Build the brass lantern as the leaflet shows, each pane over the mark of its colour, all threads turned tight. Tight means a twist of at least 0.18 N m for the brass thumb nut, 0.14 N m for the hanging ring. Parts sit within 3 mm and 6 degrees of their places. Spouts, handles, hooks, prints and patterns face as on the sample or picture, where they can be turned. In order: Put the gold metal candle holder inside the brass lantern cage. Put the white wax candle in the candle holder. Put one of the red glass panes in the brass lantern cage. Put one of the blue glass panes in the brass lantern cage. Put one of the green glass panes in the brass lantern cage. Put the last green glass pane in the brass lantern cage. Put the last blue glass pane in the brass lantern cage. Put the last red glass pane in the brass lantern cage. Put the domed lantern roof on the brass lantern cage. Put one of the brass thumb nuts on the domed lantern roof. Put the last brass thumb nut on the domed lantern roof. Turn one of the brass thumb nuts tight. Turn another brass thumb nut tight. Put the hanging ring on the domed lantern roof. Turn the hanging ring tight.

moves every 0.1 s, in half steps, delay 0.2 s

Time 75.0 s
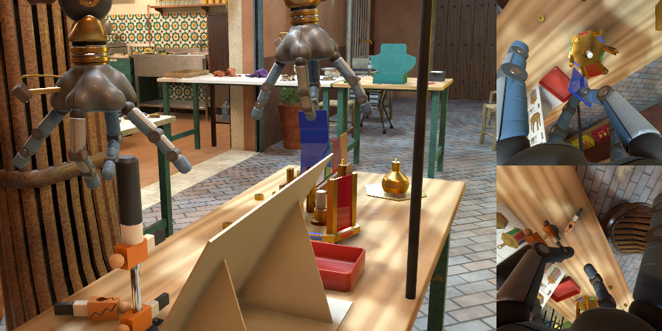C514 R436561471500600500519500598035t500473679i646500657m500527679r354500658e343453444 L531548542508600497532500595000t500509678i623500674m500492678r384500677e541476647

hold
hold
hold
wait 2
L501498504
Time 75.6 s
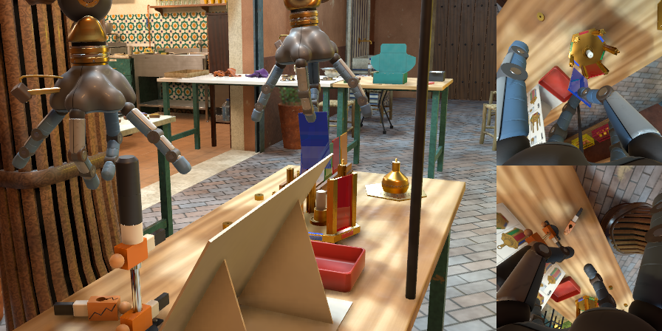C514 R436562471500600500519500598035t500473679i646500657m500527679r354500658e343453444 L531549541508600497532500595000t500509678i623500674m500492678r384500677e541476647

hold
hold
hold
L497508504498500502500
L497518504493502503500
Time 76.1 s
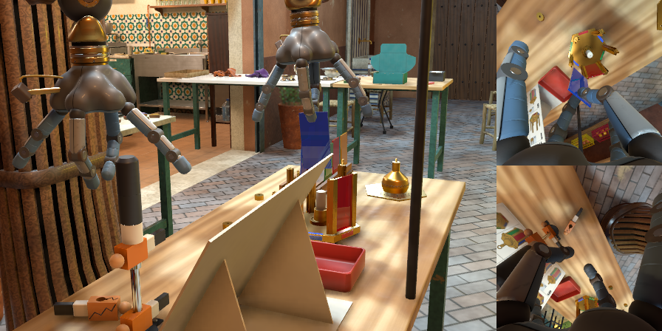C514 R436562471500600500519500598035t500473679i646500657m500527679r354500658e343453444 L532549542508600497532500595000t500509678i623500674m500492678r384500677e541476647

L497520504
L497516506
L495512505
L495508505
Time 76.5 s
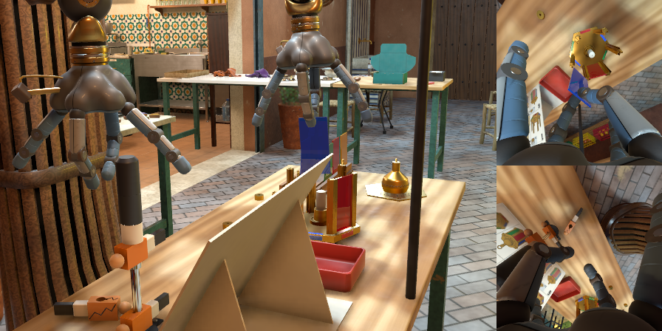C514 R436561471500600500519500598035t500473679i646500657m500527679r354500658e343453444 L531553542507600494533503594000t500509678i623500674m500492678r384500677e540479649

L498504502502500502500e501496494
L504504501501500506500
L514508499502500511500
L517510497504500513500
